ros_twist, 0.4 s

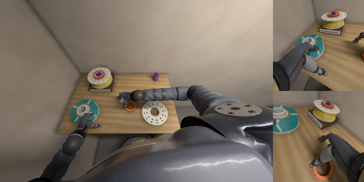R 439 -23 63, -12 35 -93, 97 23 -4, 94, tips 15 -7 124, 24 101 126, 6 101 125, -10 40 66, -21 40 60. L 366 180 90, 19 -41 -89, -92 -40 -1, 89, tips 15 5 125, 23 -97 127, 6 -101 126, -10 -40 66, -21 -39 59. Base. Head -20 57. Camera 115 -24 714, 51 -19 -84, -34 -94 0

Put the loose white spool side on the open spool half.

right_twist: {linear: {x: -0.118, y: -0.211, z: -0.001}, angular: {x: -0.03, y: -0.01, z: -0.41}}
right_gripper: {position: 0.093}
right_thumb: {thumb_x: 0.000, thumb_y: 0.000, thumb_z: 0.000}
right_index: {index_x: 0.000, index_y: 0.000, index_z: 0.000}
right_middle: {middle_x: 0.000, middle_y: 0.000, middle_z: 0.000}
right_ring: {ring_x: 0.000, ring_y: 0.000, ring_z: 0.000}
right_little: {little_x: 0.000, little_y: 0.000, little_z: 0.000}
left_twist: {linear: {x: -0.035, y: -0.209, z: -0.014}, angular: {x: 0.10, y: 0.05, z: -0.40}}
left_gripper: {position: 0.092}
left_thumb: {thumb_x: 0.000, thumb_y: 0.000, thumb_z: 0.000}
left_index: {index_x: 0.000, index_y: -0.004, index_z: -0.003}
left_middle: {middle_x: 0.000, middle_y: 0.000, middle_z: 0.000}
left_ring: {ring_x: 0.000, ring_y: 0.000, ring_z: 0.000}
left_little: {little_x: 0.000, little_y: 0.000, little_z: 0.000}
cmd_vel: {linear: {x: 0.000, y: 0.000}, angular: {z: 0.000}}
head: {pan: 0.00, tilt: 0.00}
